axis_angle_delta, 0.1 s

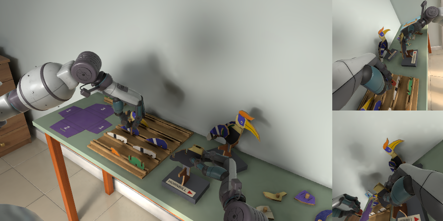R 696 -129 139, 7 99 -8, 100 -8 -5, 1, tips 21 45 153, 33 65 155, 9 67 154. L 680 145 172, 8 -1 -100, -67 74 -6, 0, tips 21 -47 153, 33 -67 154, 10 -67 155. Base. Camera 115 -422 697, 70 51 -51, 59 -80 1

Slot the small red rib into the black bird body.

right position: 0.0 0.0 0.0; rotation: 0.99 -0.10 0.05 0.1; gripper: 0.0; thumb: 0.3 1.7 -0.6; index: -0.3 -1.1 -0.5; middle: 0.0 -0.5 -0.2
left position: 0.3 -3.4 0.5; rotation: -0.05 0.00 -1.00 9.5; thumb: 0.0 -1.7 -0.6; index: -0.1 0.7 -0.3; middle: -0.2 1.0 -0.5
base: 0.0 0.0 0.0
